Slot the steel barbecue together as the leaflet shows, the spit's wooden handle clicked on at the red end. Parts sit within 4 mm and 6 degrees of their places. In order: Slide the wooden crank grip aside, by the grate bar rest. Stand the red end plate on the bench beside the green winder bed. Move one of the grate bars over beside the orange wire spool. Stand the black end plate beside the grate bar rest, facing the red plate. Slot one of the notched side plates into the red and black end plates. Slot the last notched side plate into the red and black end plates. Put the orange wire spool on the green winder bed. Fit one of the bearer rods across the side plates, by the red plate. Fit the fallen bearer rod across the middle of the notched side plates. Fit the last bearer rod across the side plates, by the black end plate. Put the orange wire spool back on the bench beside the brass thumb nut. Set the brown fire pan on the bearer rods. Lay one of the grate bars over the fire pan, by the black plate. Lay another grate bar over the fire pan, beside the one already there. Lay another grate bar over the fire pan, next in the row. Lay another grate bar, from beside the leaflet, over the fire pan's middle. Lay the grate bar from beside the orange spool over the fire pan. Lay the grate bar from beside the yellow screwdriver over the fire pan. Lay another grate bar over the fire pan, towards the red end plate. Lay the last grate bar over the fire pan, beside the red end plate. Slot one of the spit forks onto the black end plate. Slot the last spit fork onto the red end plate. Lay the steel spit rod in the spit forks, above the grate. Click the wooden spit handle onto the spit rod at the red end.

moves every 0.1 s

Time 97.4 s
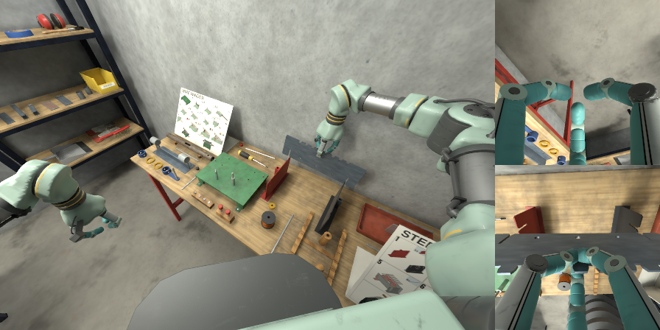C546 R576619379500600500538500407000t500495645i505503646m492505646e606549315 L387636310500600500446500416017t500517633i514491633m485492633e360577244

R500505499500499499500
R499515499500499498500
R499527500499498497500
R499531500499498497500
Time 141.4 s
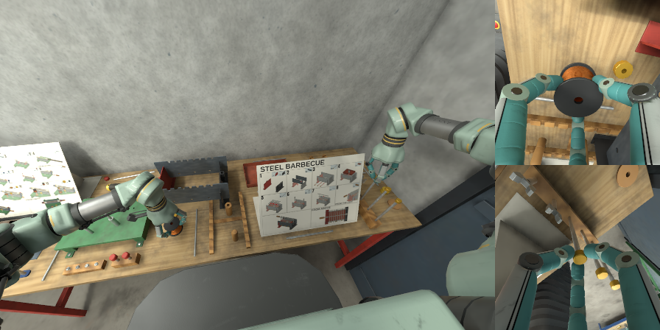C546 R626630355510598482547479414015t500487647i515509647m487508647e625552297 L428659322500600500425500566041t500528646i524486646m474486646e377589274

Rt500519488i475485483m525485482
Rt500530477i463478465m537478464
Rt500532475i461477461m539478460
hold
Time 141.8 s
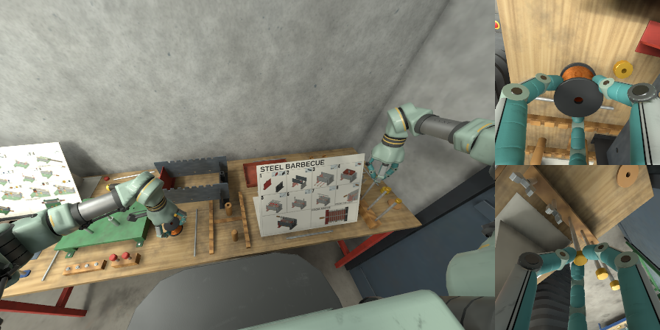C546 R626630355510598482547479414010t500490645i513508645m488507646e624552297 L428659322500600500425500566041t500528646i524486646m474486646e377589274

Rt500530477i462478462
Li476520485m526520484
hold
hold
R499493498 L492491491500498500500
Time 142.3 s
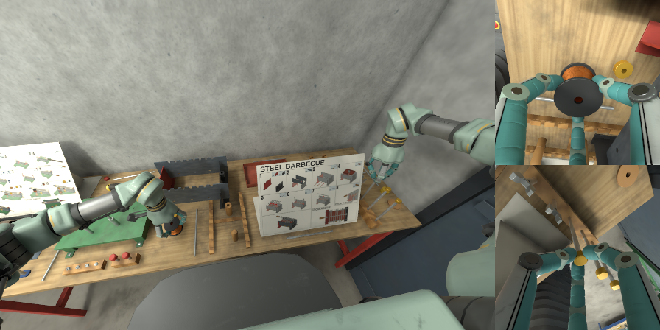C546 R626630355510598482547479414010t500490645i513508645m488507646e625552297 L428659322500600500425500566041t500528646i524486646m474486646e377589274

R499487498 L483484482500496500500
R499479498 L472475470500493500500
R499471498 L465470463500490500500
R499465498 L460467458500489499500
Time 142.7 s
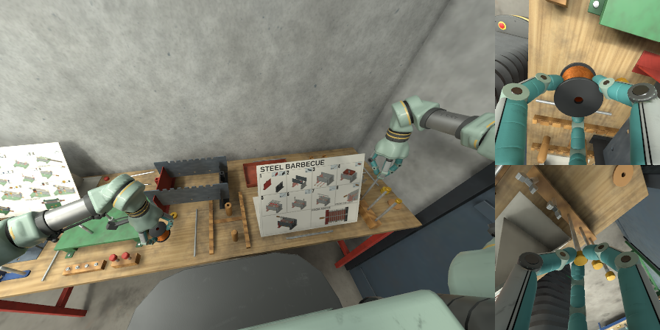C546 R626623355510598482547480414010t500490645i513508645m488507646e625550296 L419651312499600500419500559041t500528646i524486646m474486646e370585265

R498460500 L459466457500488500500
R494451503e492475507 L459466457500488500500
R490442507 L461466459500489500500
R485436506 L466470464500490500500
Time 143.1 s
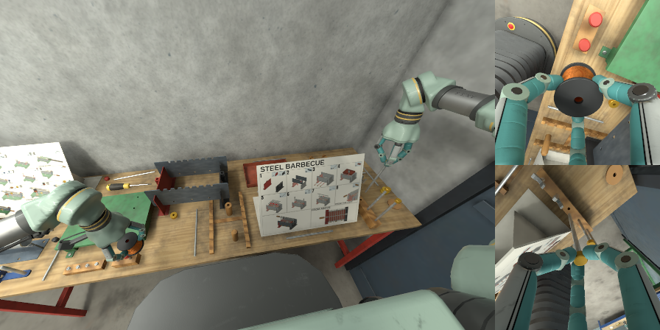C546 R624606357510598483547480414010t500490645i513508645m488507646e624542297 L405640298500600500412500547041t500528646i524486646m474486646e359575247

R479438500t500529478 L473476472500492500500
R469451486 L484486482
R460466473
R455485460
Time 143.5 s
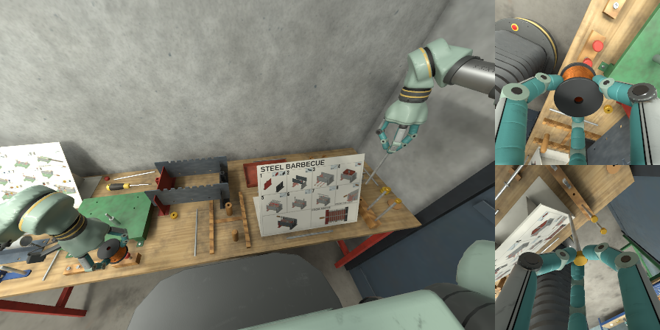C546 R613590353511598483547480414010t500490645i513508645m488507646e624533295 L399636292500600500409500542041t500528646i525486646m474486646e356569237

R454497454
R454505451
R454508451
R453508451
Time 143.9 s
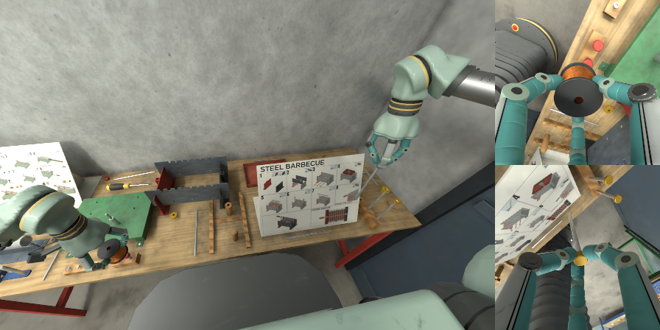C546 R597592336511598483547479414010t500490645i513508645m488507646e629535288 L399636292500600500409500542041t500528646i525486646m474486646e356569237

R453509450
R452508451
R452507454
R448503468
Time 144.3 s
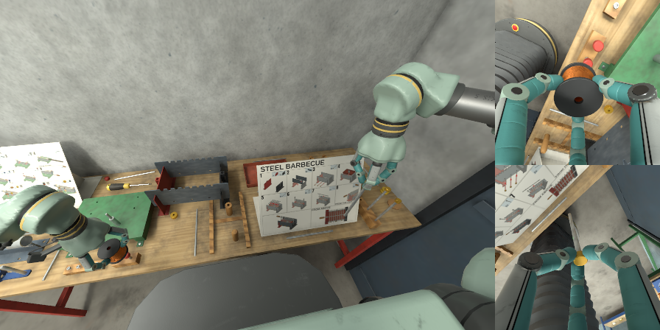C546 R580594320511598483547479414010t500490645i513508645m488507646e630538287 L399636292500600500409500542041t500528646i525486646m474486646e356569237

R445498486
R450494504
R461492513t500528479i461479462m539479460e470488533
R478493512e481490519
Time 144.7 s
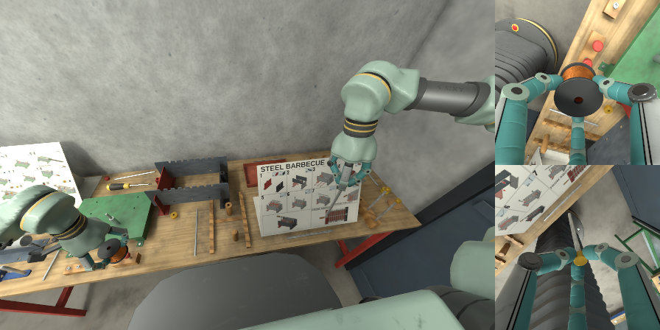C546 R564593321511598482547479414010t500490645i513508645m488507645e622535299 L399636292500600500409500542041t500528646i525486646m474486646e357569237

R491496505
hold
hold
hold
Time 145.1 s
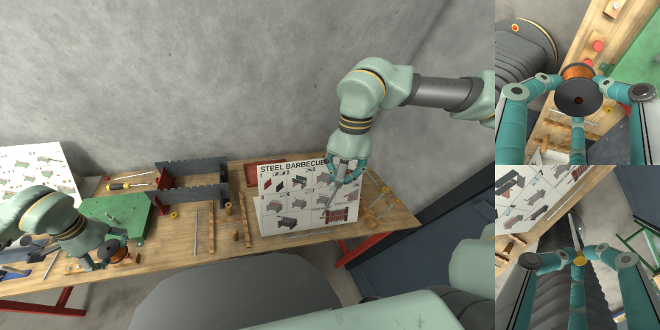C546 R563592322511598482547479414010t500490645i513509645m488507645e619533301 L399636292500600500409500542041t500528646i525486646m474486646e356569237

Li477520485
hold
R500499500
R501499500
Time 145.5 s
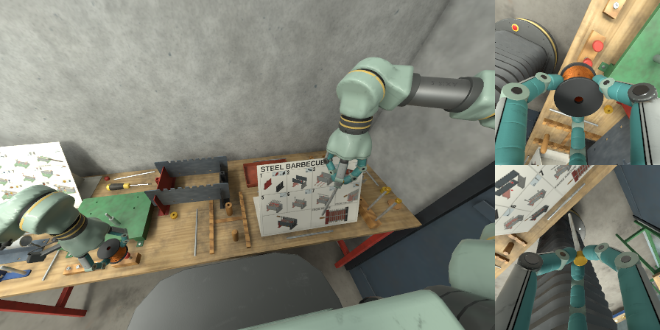C546 R563592322511598482547479414010t500490645i513509645m488507645e619533301 L399636292500600500409500542041t500529647i525487646m475486646e357569237

L501497499
R502499499
hold
hold
hold
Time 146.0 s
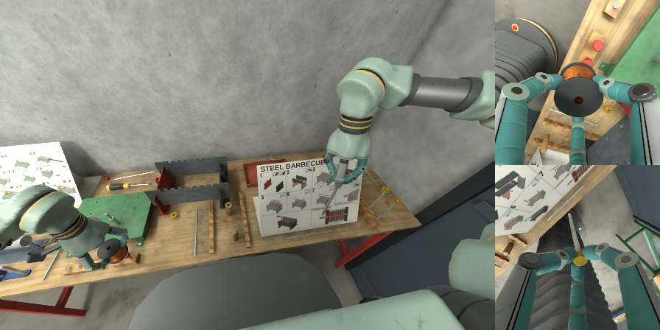C546 R563593323511598482547479414010t500490645i513509645m488507645e619534301 L399636292500600500409500542041t500529647i525487646m475486646e356569237

B497501502
B488503508
B474505517
B460508527
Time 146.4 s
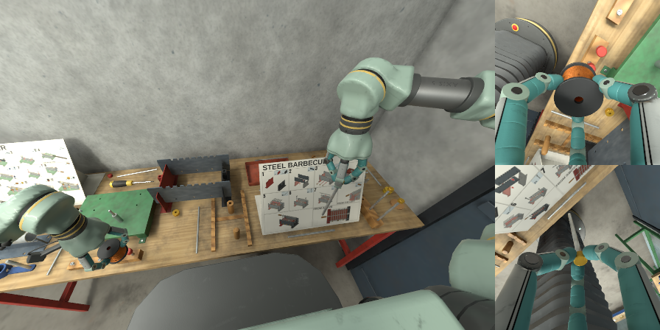C546 R563593321511598481547479414010t500490645i513509645m488507645e619533297 L399636291500600499409500542041t500529647i525487646m475486646e356568233

B448510534
Rt500528480m540480460 B440511539
B435512542
B435512544
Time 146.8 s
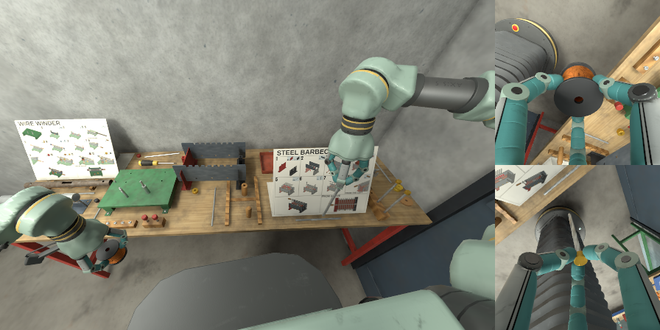C546 R563592322511598483547480414010t500490645i513509645m488508645e620534300 L400636291500600501409500542041t500529647i525487646m475486646e357568236

B437512542
B444510538
B453509532
B465507524
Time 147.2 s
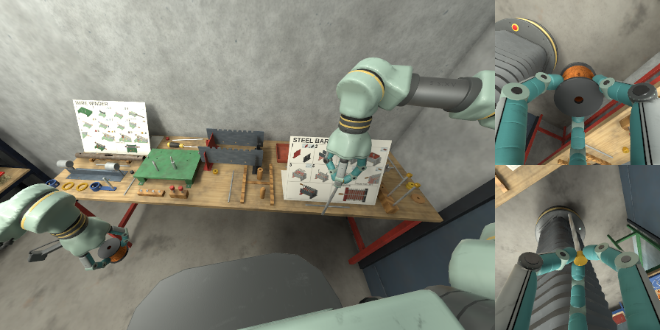C546 R563592323511598482547479414010t500490645i513509645m489508645e620534303 L400636293500600500409500542041t500529647i525487646m475486646e357569239

Li477519486m525520484 B477505515
hold
hold
hold
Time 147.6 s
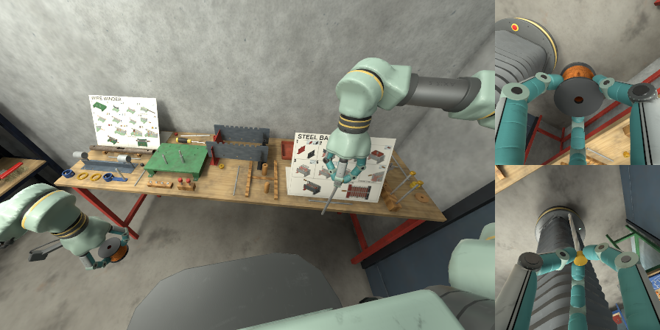C546 R563592324511598482547479414010t500490645i513509645m489508645e619534303 L400636294500600501409500542041t500529647i525487646m475486646e357569240

hold
hold
hold
hold
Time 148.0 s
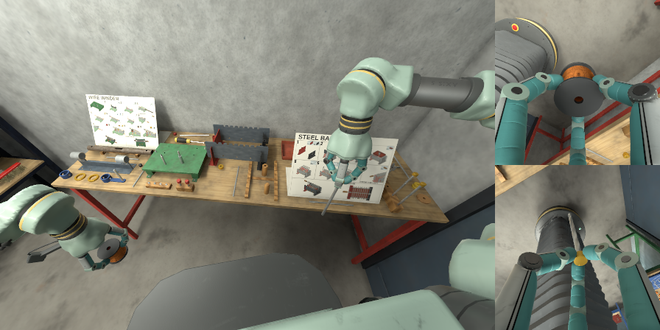C546 R563593322511598482547479414010t500490645i513509645m489508645e619534300 L399636292500600500409500542041t500529647i525487646m475486646e356569236

hold
hold
Rt500527481i460479461m540479459
hold
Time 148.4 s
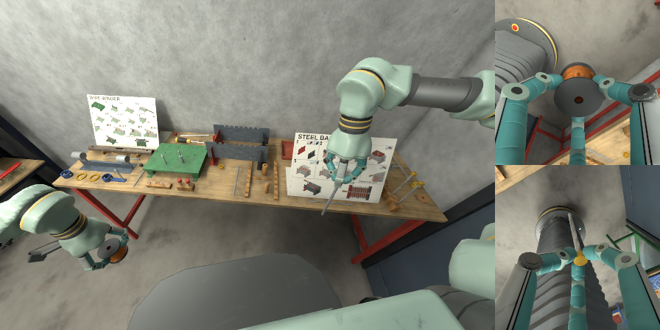C546 R563593323511598482547479414010t500490645i513509645m488508645e619534301 L399636293500600500409500542041t500529647i525487646m475486646e357569237

hold
R501499497
R501502497e499504501 L501501498e500504502
R501508498e498510502 L501507498e500511502
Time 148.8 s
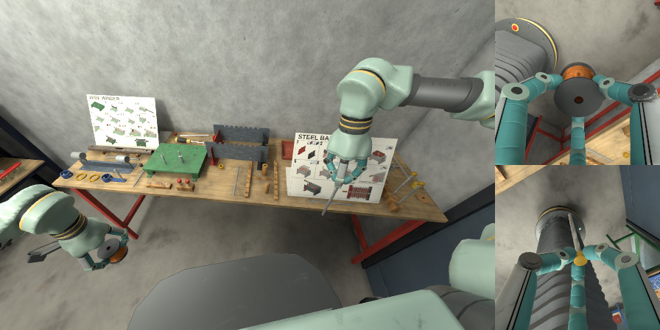C546 R563593322511598482547479414010t500490645i513509645m488508645e619534301 L399636292500600500409500542041t500529647i525487646m475486646e356569237

R501516499e498518502 L501516499e500519502
R500523500e498524502 L500522500e501525502
R500529500e498528502 L500528500e501528502
R500531499e499529502 L500529499e501530502
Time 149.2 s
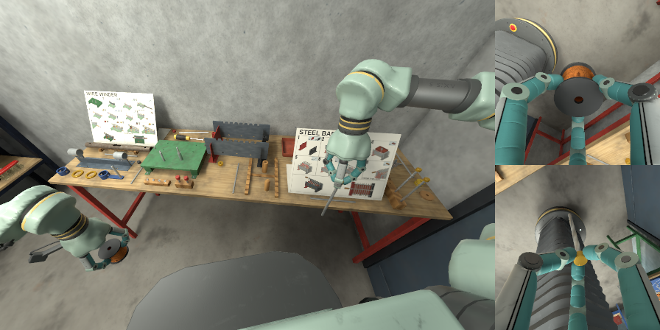C546 R563594323511598482547479414010t500490645i513509645m488508645e619534301 L399637293500600500409500542041t500529647i525487646m475486646e357569237

R501528498e499528502 L501527498e501528502
R501523498e499525501 L501522499e500525502
R501522498e499524501 L501521499e500524502
R501524499e498525501 L501522499e500526502
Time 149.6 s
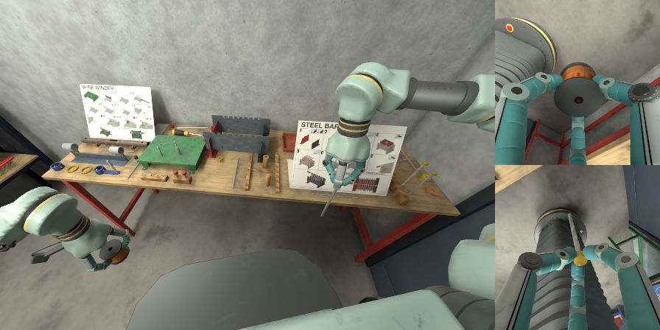C546 R563594323511598482547479414010t500490645i513509645m488508645e619535301 L400638292500600500409500542041t500529647i525487646m475486646e357569237

R501525499e498526502 L501523499e500527502
R501524499e498526502 L500523499e500527502
R500524499e499526501 L500523499e500527502
R500525499e499527501 L500524499e500527502
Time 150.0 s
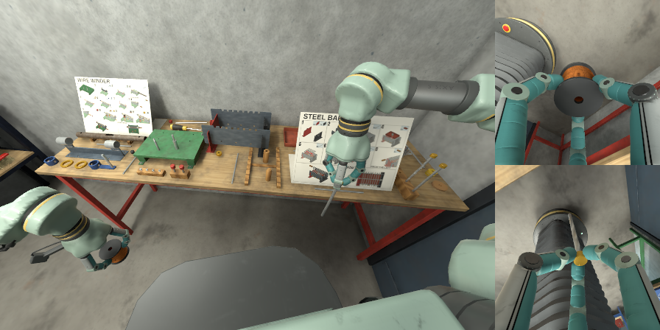C546 R563594323511598482547479414010t500490645i513509645m488508645e619534301 L399638292500600500409500542041t500529647i525487646m475486646e357569237

R500527499e499528502 L501525499e500528502
R501525499e499527502 L501524499e500527502
R501524499t500526482i460479460m541480458e499525501 L501523499e501526502
R501523499e499524501 L500522499e500525502
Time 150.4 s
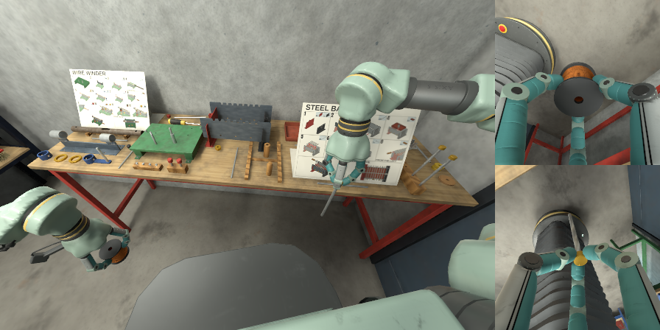C546 R563594323511598482547479414010t500490645i513509645m489508645e619535301 L400638292500600500409500542041t500529647i525487646m475486646e357569237

R501521499e499523501 L500519499e500525502
R501515498e498520501 L500514499e500522501
R500508499 L501506499
R500502499 Li477518487m524521485
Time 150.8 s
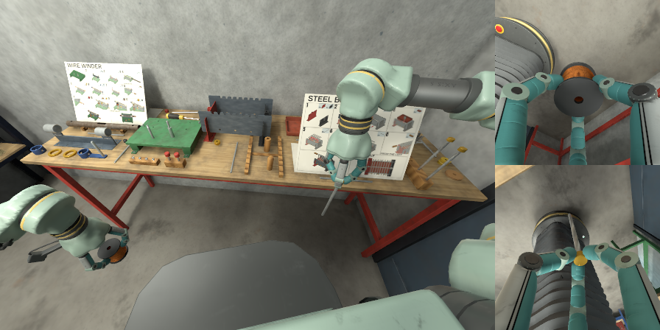C546 R563593323511598482547479414010t500490645i513509645m489508645e619534301 L399636292500600500409500542041t500529647i525487646m475486646e356569237

hold
hold
hold
hold
hold
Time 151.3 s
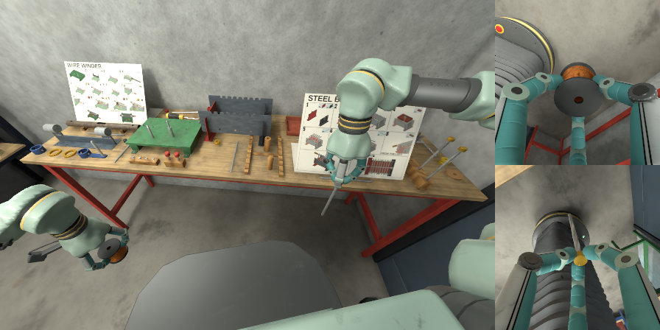C546 R563593323511598482547479414010t500490645i513509645m489508645e619534301 L399636292500600500409500542041t500529647i525487646m474486646e356569237

Re500507502
Re500515504
Re500522506
Re501524506
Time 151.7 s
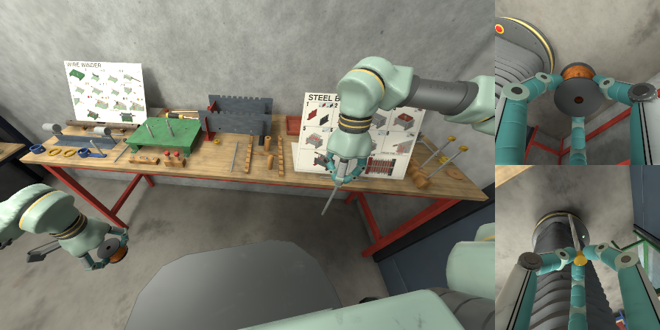C546 R563592323511598482547479414010t500490645i513509645m489508645e620537302 L400635292500600500409500542041t500529647i525487646m474486646e356569237

Re500523506
Re499523506
Re498522506
Re496522507
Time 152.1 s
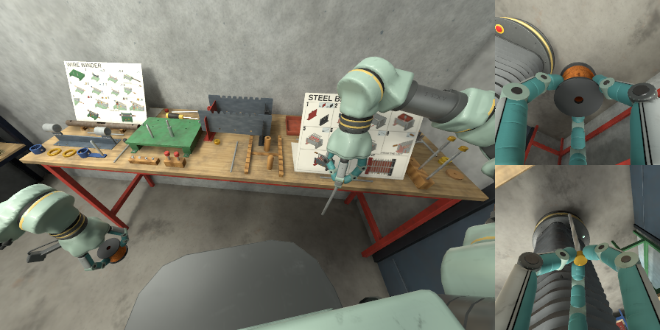C546 R563592323511598482547479414010t500490645i513509645m489508645e620545303 L399636292500600500409500542041t500529647i525487646m474486646e356569237

Re496518506
hold
hold
hold
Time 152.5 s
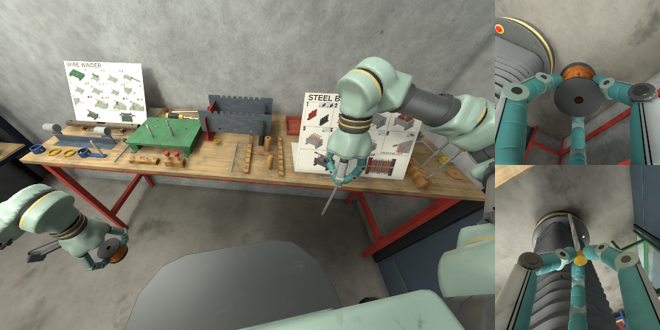C546 R563592323511598482547479414010t500490645i513509645m489508645e619550305 L400636292500600500409500542041t500529647i525487646m474486646e356569237

R498500487495499500500
R495502473490498500500
R490504456482497501500t500525483i460479459m541479457
R486504446476497501500
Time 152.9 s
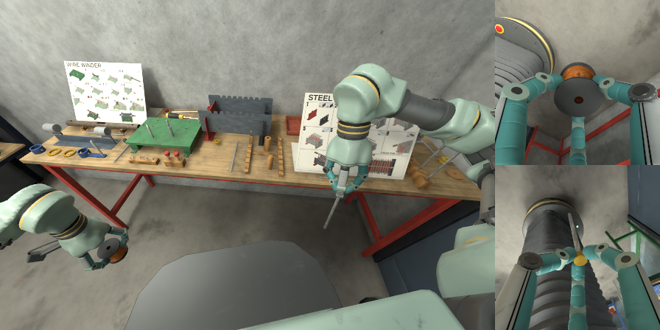C546 R560593313511595469549468419010t500490645i513508645m489508645e618551305 L399635292500600500409500542041t500529647i525487646m474486646e356569237

R483501442471496501500
R482498443468496500500e484523515
R481493449468496500500
R481490455467496499500
